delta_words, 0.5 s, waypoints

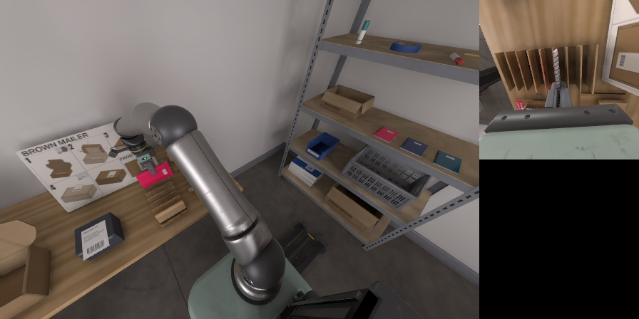R -398 569 468, 11 99 -14, -60 17 78, 4. Base. Camera 1490, 0 72 69, 100 0 0

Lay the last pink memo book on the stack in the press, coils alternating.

R right 71 up 76 away 21 tipaway 9 ccw 15 tipleft 3 close 4 B500500500
